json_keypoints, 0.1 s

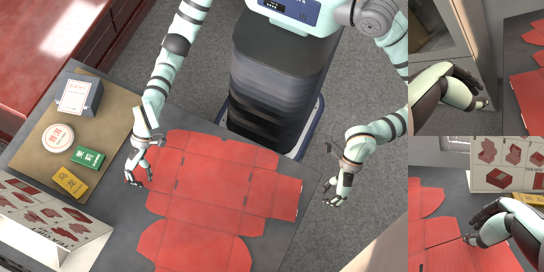R 679 -174 844, 24 53 -81, 85 -51 -9, 18, tips 13 24 105, 18 55 106, 3 55 105. L 490 324 872, 22 -37 -90, -82 -57 3, 14, tips 13 -25 105, 18 -52 106, 3 -51 106. Base. Camera 1112 246 2420, -37 -19 -91, -45 89 0
{"right": {"points": [650.4, -237.4, 941.7, 662.6, -164.0, 845.7, 694.7, -183.4, 842.3], "thumb": [12.7, 24.4, 104.8], "index": [17.7, 54.6, 105.7], "middle": [3.5, 54.7, 105.5]}, "left": {"points": [463.3, 368.0, 980.3, 475.8, 314.2, 872.4, 503.7, 333.5, 871.3], "thumb": [12.8, -25.4, 104.8], "index": [17.7, -52.3, 105.7], "middle": [3.5, -51.5, 105.5]}, "base": [0.0, 0.0, 0.000]}

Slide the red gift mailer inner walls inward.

{"right": {"points": [665.5, -246.0, 923.6, 689.0, -170.6, 832.2, 711.8, -186.4, 829.2], "thumb": [13.7, 32.4, 102.8], "index": [17.7, 46.6, 103.7], "middle": [3.4, 49.7, 104.5]}, "left": {"points": [496.2, 339.6, 965.1, 520.0, 280.2, 862.4, 542.8, 300.3, 860.6], "thumb": [12.8, -26.4, 103.8], "index": [17.7, -50.3, 104.7], "middle": [3.5, -49.8, 105.5]}, "base": [0.1, -0.1, 0.000]}
